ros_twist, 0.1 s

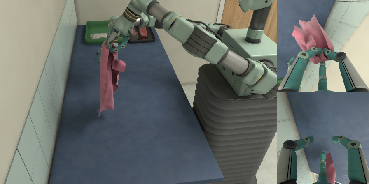R 693 -276 158, 31 7 -95, -83 50 -23, 58, tips 0 -37 147, 32 18 147, -32 18 146. L 664 -3 402, 57 0 -82, 47 82 33, 4, tips 0 7 147, 10 -5 147, -10 -7 147. Base. Camera 660 934 874, -10 -79 -61, -99 13 0

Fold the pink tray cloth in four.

right_twist: {linear: {x: -0.014, y: -0.018, z: 0.001}, angular: {x: 0.00, y: 0.00, z: 0.00}}
right_gripper: {position: 0.058}
right_thumb: {thumb_x: 0.000, thumb_y: 0.000, thumb_z: 0.000}
right_index: {index_x: 0.000, index_y: 0.000, index_z: 0.000}
right_middle: {middle_x: 0.000, middle_y: 0.000, middle_z: 0.000}
left_twist: {linear: {x: -0.034, y: 0.009, z: -0.062}, angular: {x: -0.03, y: 0.06, z: 0.00}}
left_gripper: {position: 0.018}
left_thumb: {thumb_x: 0.000, thumb_y: 0.000, thumb_z: 0.000}
left_index: {index_x: 0.000, index_y: 0.000, index_z: 0.000}
left_middle: {middle_x: 0.000, middle_y: 0.000, middle_z: 0.000}
cmd_vel: {linear: {x: 0.000, y: 0.000}, angular: {z: 0.00}}
